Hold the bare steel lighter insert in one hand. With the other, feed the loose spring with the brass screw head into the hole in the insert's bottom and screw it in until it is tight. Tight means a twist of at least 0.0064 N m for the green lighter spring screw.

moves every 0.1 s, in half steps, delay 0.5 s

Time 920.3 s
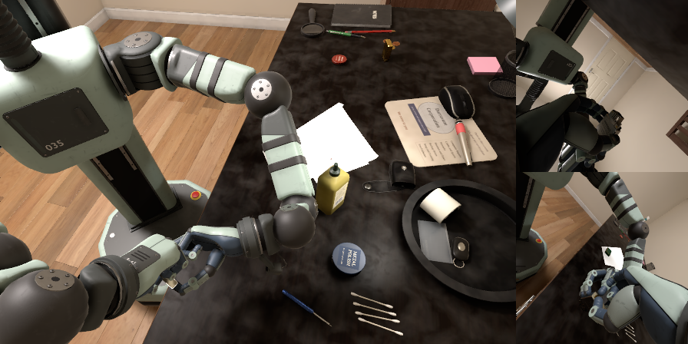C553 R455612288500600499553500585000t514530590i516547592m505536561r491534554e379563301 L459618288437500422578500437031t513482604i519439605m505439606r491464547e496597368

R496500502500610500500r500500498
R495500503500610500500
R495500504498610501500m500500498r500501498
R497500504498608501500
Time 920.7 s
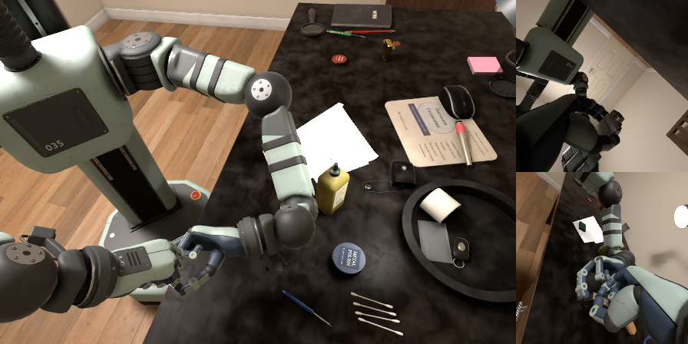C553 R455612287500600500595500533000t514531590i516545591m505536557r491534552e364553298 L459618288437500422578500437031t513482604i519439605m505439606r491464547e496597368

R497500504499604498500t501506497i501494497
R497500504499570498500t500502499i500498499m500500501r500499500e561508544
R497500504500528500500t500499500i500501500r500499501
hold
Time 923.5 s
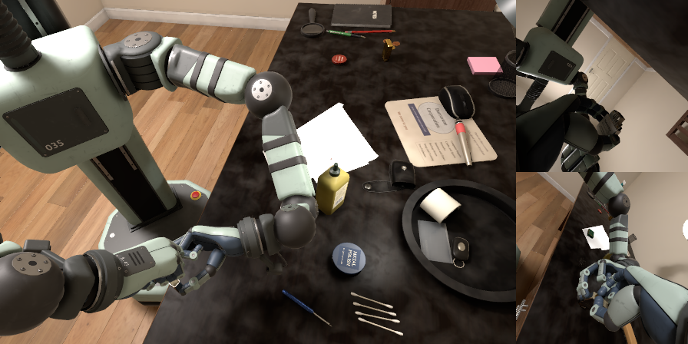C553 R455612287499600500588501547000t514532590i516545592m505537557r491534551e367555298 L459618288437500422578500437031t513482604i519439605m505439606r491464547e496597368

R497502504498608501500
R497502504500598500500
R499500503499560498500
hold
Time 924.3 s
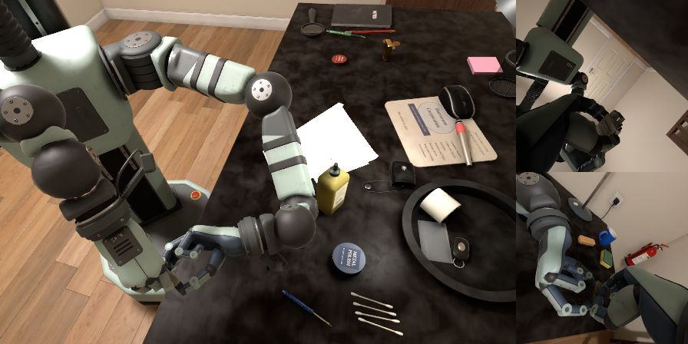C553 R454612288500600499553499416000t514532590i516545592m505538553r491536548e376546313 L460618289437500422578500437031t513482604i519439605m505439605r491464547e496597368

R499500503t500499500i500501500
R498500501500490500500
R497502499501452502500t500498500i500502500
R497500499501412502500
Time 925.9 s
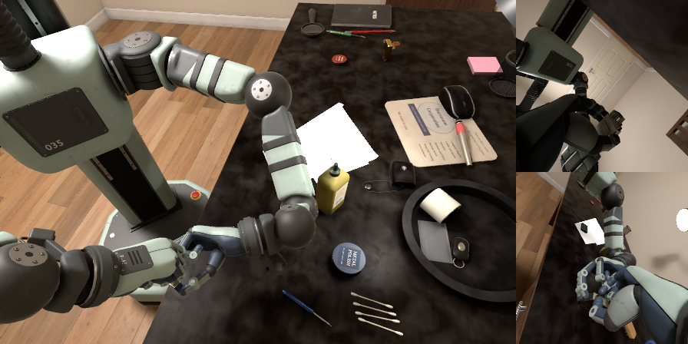C553 R455612287501600499572500570000t514531590i515547592m505536562r491534555e373558299 L459618288438500422578500438031t513482604i519439605m505439605r491464547e496597368

R496500500502528499500i501497498r500500497
R498500501500562500500m500500497
R496498502499582498500m500500497r500500498
R494498501499594498500i500497499r500500498
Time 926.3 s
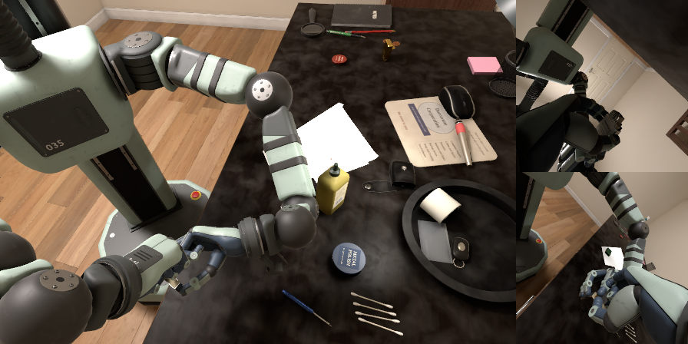C553 R455612288500600499547501588000t514531590i516545591m505537562r491534555e382565302 L459618288437500422578500437031t513482604i519439605m505439605r491464547e496597368

R496500500500604500500i500496498m500500497r500500498
R496500502500610500500t501505498r500500498
R496500502500610500500t502506497i501495497m500500498r500501498
R496500502500610500500t502507497i501494497m500500498r500501498
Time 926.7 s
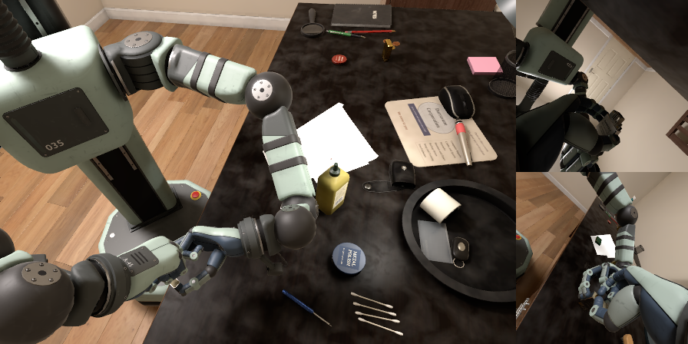C553 R455612287500600500578500563000t514531590i516545591m505537558r491534552e371557299 L459618288437500422578500437031t513482604i519439605m505439605r491464547e496597368

R497500504498608501500i501493496m500501498r500501498
R497500504498610501500t502508496
R499500503497600499500t501506497i501495497
R499500503499562498500t500502499i500498499m500499501r500500501
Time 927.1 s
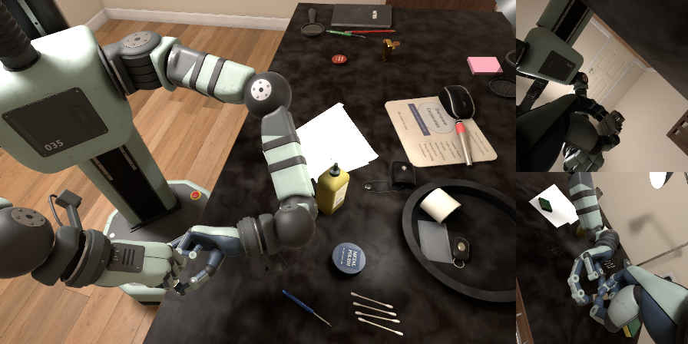C553 R454612287500600500599500486000t514531590i516545591m505537555r491534550e362549300 L459618288437500422578500437031t513482604i519439605m505439605r491464547e496597368

R499502503500522500500t500499500i500501500
R496502500
R496500502500486500500t501498500i500502500
R498500501500446500500t500498500
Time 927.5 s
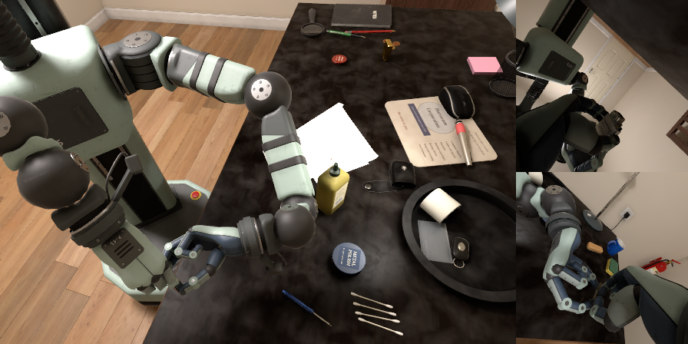C553 R454612287500600499559499419000t514531590i516545591m505538553r491535548e374545313 L459618288437500422578500437031t513482604i519439605m505439605r491464547e496597368

R500498500501408502500t500496500i499504500
R497498499500394500500t500496500i499504500e436522431
R498498501502390499500t500498500
R501498502502390499500i500503500m500500502r500499501
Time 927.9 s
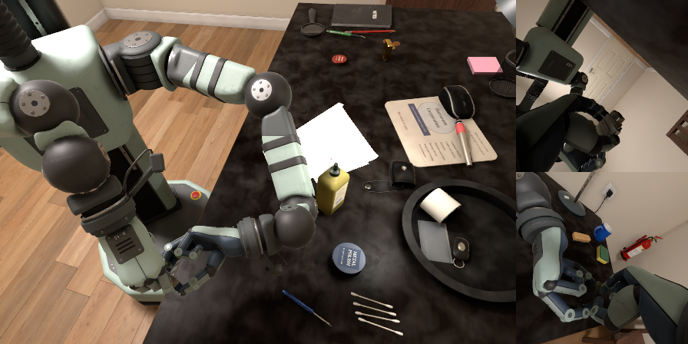C553 R454612288500600499555499416000t514530590i516546591m506537554r491535549e376545314 L459618288437500422578500437031t513482604i519439605m505439605r491464547e496597368

R501498502499392498500t500502501i500498501m500500508r500499507
R501498502499390498500t500506500i500496500
R498498501500392500500i500495500
R496500502500400500500i501495500
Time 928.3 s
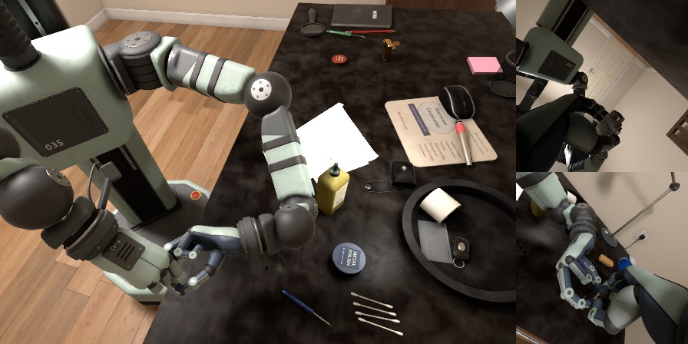C553 R454612287499600500597501477005t514526590i515550591m506537554r491535549e363548301 L459618288437500422578500437031t513482604i519439605m505439605r491464547e496597368

R497500504500408500500t501498500i501495500
R495498504500434500500t500498500i500499500
R495500504501470502500t500502498i500498498r500500499
Rt500504498i500498498m500500498r500500497
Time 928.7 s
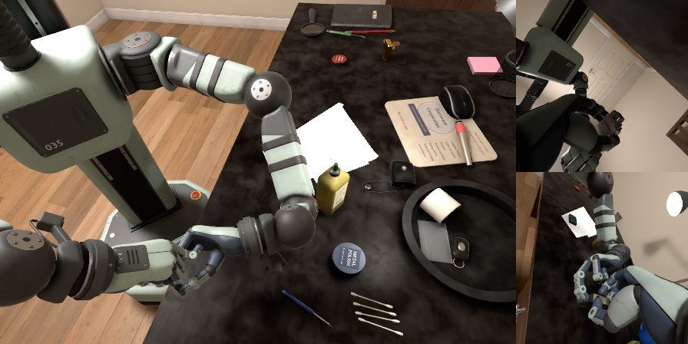C553 R455612287500600499583500556000t514531590i515548592m506536562r491534555e369556299 L459618288438500422578500438031t513482604i519439605m505439605r491464547e496597368

R495498503500504500500i501497498m500500497
R496498502500532500500t501504499
R496500500500570500500t501503499m500500497r500500498
R494498501499594498500i500497499r500500498e421452473
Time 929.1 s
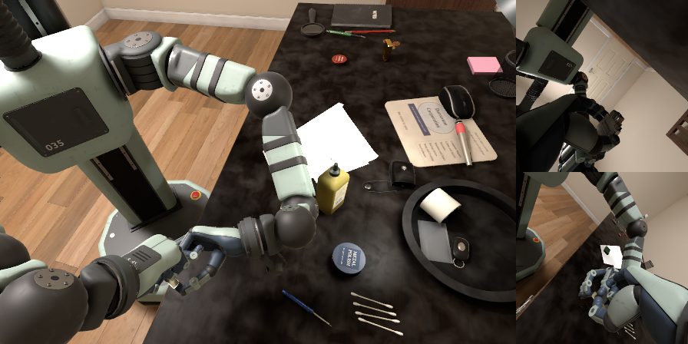C553 R455612288500600499547501588000t514530590i516545591m506537562r491534556e382565302 L459618288438500422578500438031t513482604i519439605m505439605r491464547e496597368

R494498501499602498500t501504498m500500497r500500498
R494500501500608500500t501505498i500496498r500500498
R496500502500610500500t501506497i501495497m500500497r500500498
R497500504500610500500t501507497i501494497r500501498
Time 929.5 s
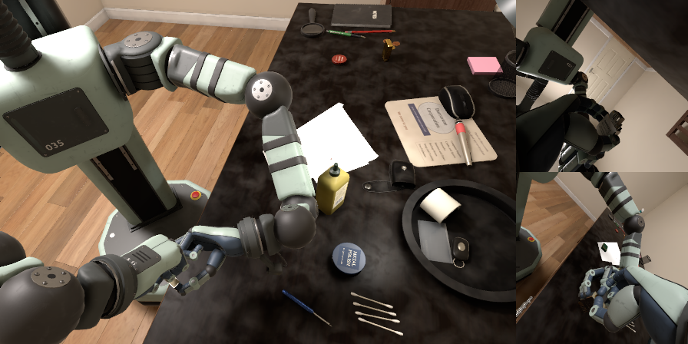C553 R455612287500600499568501573000t514531590i516545591m506537559r491534553e374559300 L459618288437500422578500437031t513482604i519439605m505439605r491464547e496597368

R497500504500610500500m500500498r500501498
R497500504500610500500t502508496i501493496m500501498
R497500504500610500500r500501498
R497500504497590499500t501504498i501496498r500500499
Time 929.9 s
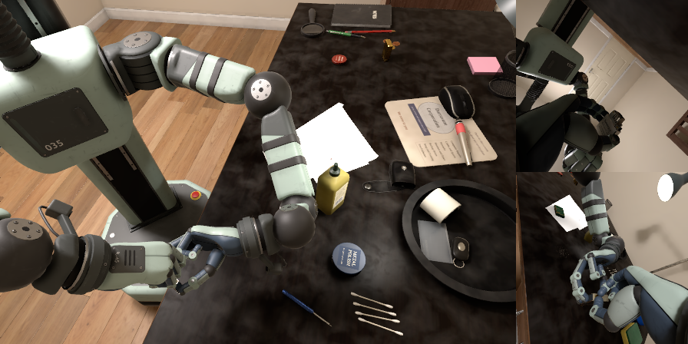C553 R455612287500600500600500501000t514531590i516545591m506537556r491534550e362552298 L459618288437500422578500437031t512482604i519439605m505439605r491464547e496597368

R498500505497546499500t500501500i500499500m500499501r500500501
R497502504500514500500t500499500i500501500 Lt503474492m499514494
hold
R498500501501478502500t500498500i500502500
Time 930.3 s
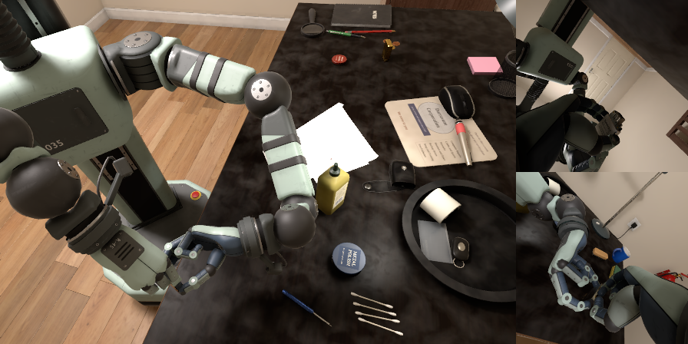C553 R454612287500600500568500427000t514531590i516545591m506538553r491535548e372546309 L459618288437500422578500437031t512482604i519439605m505439605r491464547e496597368

R501500502501434502500t500498500 Lt503472491i499513497m500515495
R498500501500402500500t500495500i499505500e428514428 Lt502471490i499514496m500515494
R496500497501392497500i499504500
R499498498502390499500
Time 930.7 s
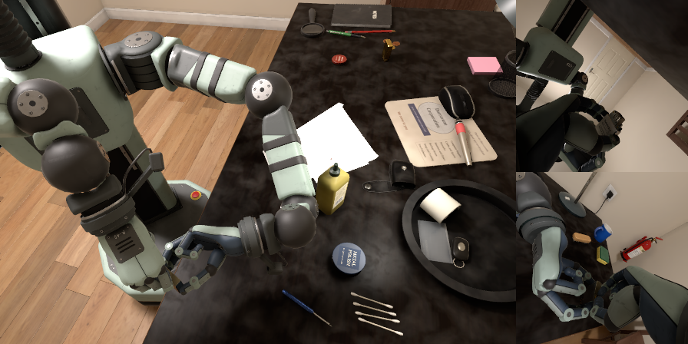C553 R454612287500600499552499414000t514530590i516546591m506537554r491535549e377546313 L459618288437500422578500437030t513482604i519439605m505439605r491464547e496597368

R501498502500390500500 Li499514497
R501498502499388498500t501503500i500497500m499500508r500499507 Lt502470489m500516494
R498498501502390499500t501504500i500495500
R498498501502392499500t501504500
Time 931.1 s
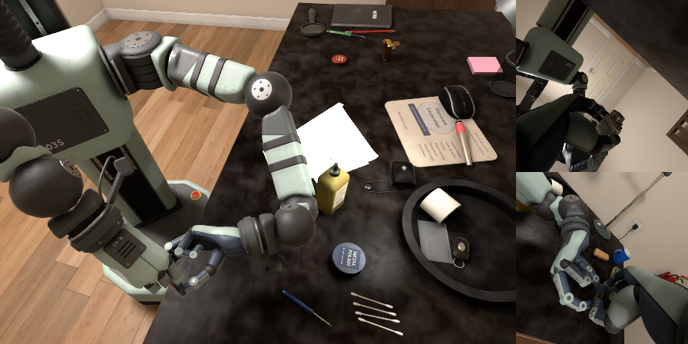C553 R454612287500600500593500462004t514527590i515550591m506537554r491535549e364548301 L459618288438500422578500438030t514482604i519439605m505439605r491464547e496597368

R497498504500396500500t501504500i501495500 Lt502471490m499515494
R495498504500412500500t500503500i500495500 Lt501473491i499513497m499515495
R494498505500450500500t500503500i500499500
Rt500499500i500499500 Lt501474492i499512497m499514495
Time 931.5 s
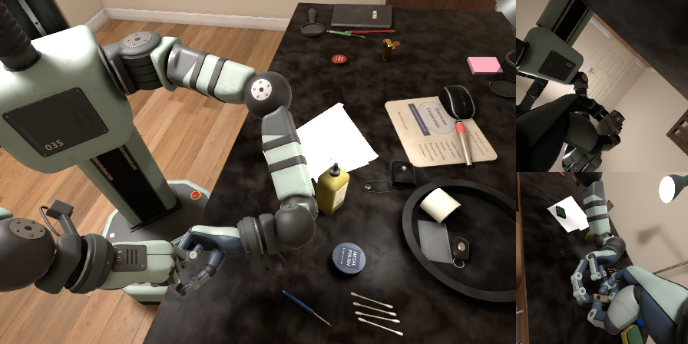C553 R455612287500600500590500544002t514527590i515548592m505536560r492534554e367555297 L459618288438500422578500438030t514482604i520439605m506439605r491464547e496597368

Rt501502498i501496497r500500499 Lt501475492m499514495
Rt501503498i501495497m500500498r500500498 Lt502476493i498511497
R498500501500514500500 Lt502477493m500513495
R498500501500552500500t500505498i501495498m500500497r500500498
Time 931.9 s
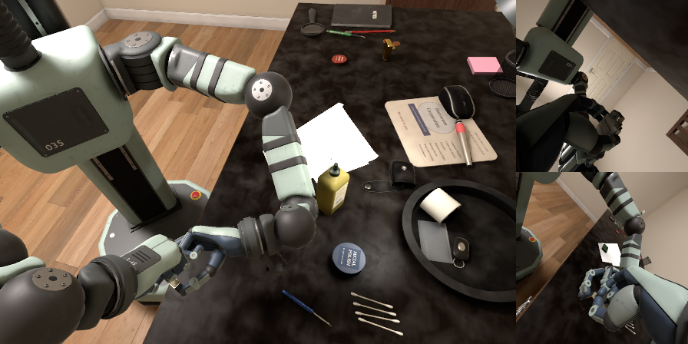C553 R456612288500600499548501588000t514531591i516545592m505536562r491534556e381565302 L460618288438500422578500438030t513482604i520439605m506439605r491464547e496597368

R496498500500586500500i501494497m500500497r500500498 Lt502475492m499514495
R493498499500602500500t501506497r500500498 Lt502473491i499513497m499515494
R494498501499608498500t501507496i501493496m500500497r500500498 Lt502471490i499514497m499516494
R496500502499608498500
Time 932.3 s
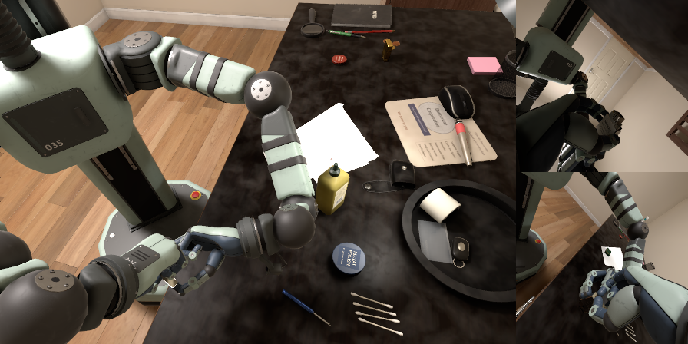C553 R455612288500600499551501586000t515530590i516544591m505536560r491534554e380564302 L459618288437500422578500437031t513482604i520439605m505439605r491464547e496597368

R496500502500610500500t502508496i502492496m500500498r500500498e486476513
R496500502500612500500m500500498r500500498
R495500503500610500500
R495500504500608500500i502492495m500501498r500501498
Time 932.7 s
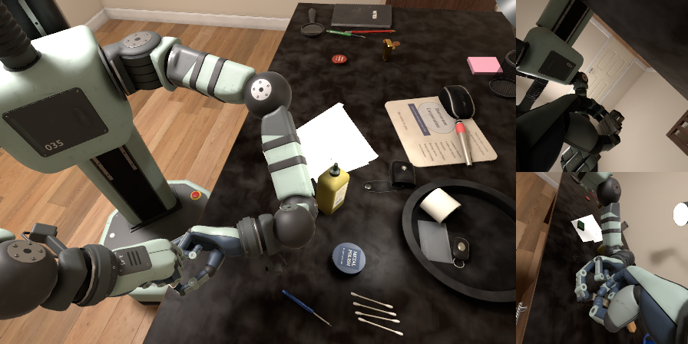C553 R455612287500600500595500531000t514530590i516544592m505536557r491534552e364553298 L459618288437500422578500437030t513482604i520439605m505439605r491464547e496597368

R495500504498602501500t501506497i501494497 Lt502473491
R497500504498564501500t500502499i500498499m500500501r500499500
R497502504500526500500t500499500i500501500r500499501
Li498513497m500515495
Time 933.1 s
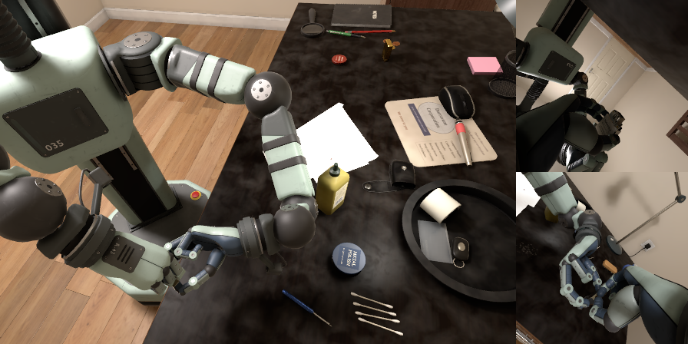C553 R454612287500600500586500449000t514530591i516544592m505536554r491534549e366547304 L459618288437500422578500437030t513482604i520439605m505439605r491464547e496597368

R496500502500490500500t500498500i500501500
R499500503500450500500t500498500i500501500e463504460
R499500503500412500500t500496500i499503500
R497500499500394500500t500495500i499508500m500500502r500500502
